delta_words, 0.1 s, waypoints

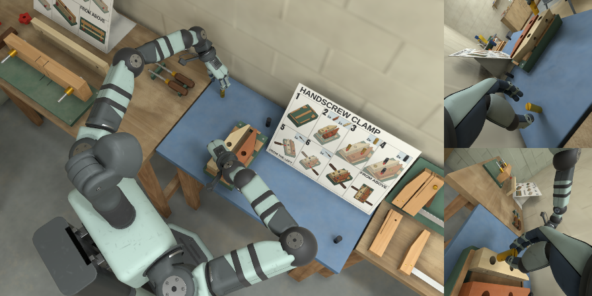R -18 1223 521, 3 97 25, -50 -20 84, 12, tips 13 27 104, 20 51 106, 5 51 105, -8 36 48. L -14 1278 833, 5 100 0, -74 3 67, 38, tips 13 -15 104, 20 -65 105, 5 -65 105, -8 -34 56. Base. Camera 2215, 0 91 41, 100 0 0

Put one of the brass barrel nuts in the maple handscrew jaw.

R left 1 down 8 away 1 ccw 1 close 12t501508497i499495499m500497499r500500500 L right 9 down 4 cw 4 tipleft 2 close 1t500500500i500500500m500500500r500500500 B500500499
